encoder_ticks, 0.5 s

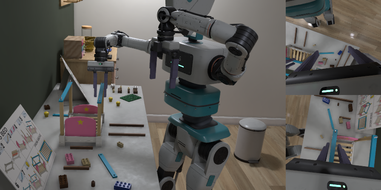R joints 97 63 -90 114 -80 75 -12, 448 -209 251, 15 31 -94, 89 -46 -1, 36. L joints 134 40 -98 111 129 -98 71, 340 152 418, 0 0 -100, 0 100 0, 128. Torso joints 386. Base. Camera 1052 1130 772, -51 -80 -33, -85 52 6
3147,2766,1030,3346,1137,2903,1914,36,3575,2508,938,3311,3516,932,2858,128,386,0,0,2048

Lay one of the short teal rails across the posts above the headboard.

3170,2776,1047,3349,1159,2936,1923,36,3575,2508,938,3311,3516,932,2858,128,386,0,0,2048
